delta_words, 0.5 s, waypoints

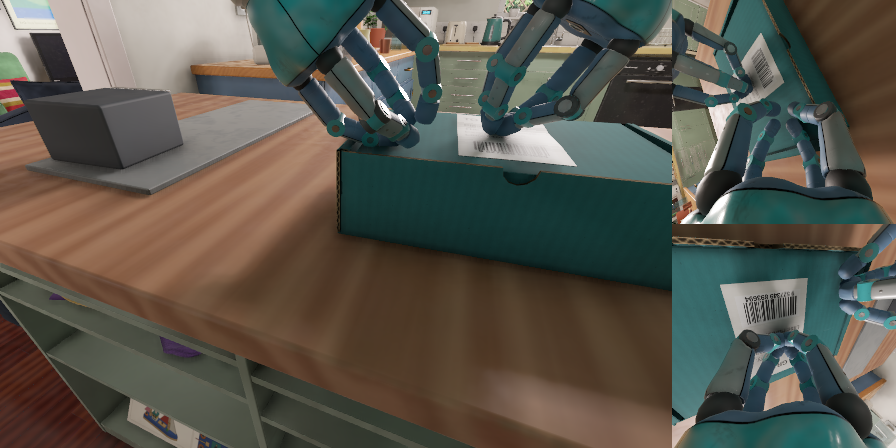R 139 62 270, -42 90 14, -39 -32 86, 0, tips 0 -5 120, 4 0 123, 0 6 121, -5 0 121. L 52 56 242, 70 71 10, -11 24 -96, 16, tips 0 15 123, 14 0 123, 0 -15 124, -13 0 122. Base. Head 20 31. Camera 988, 0 52 85, 100 0 0

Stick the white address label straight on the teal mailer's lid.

R left 12 down 7 near 38 tipnear 1t500521485i465500465m500466470r532500470 L down 3 away 1 tipaway 0 open 1t500500500i500500500m500500500r491500503 B500500500
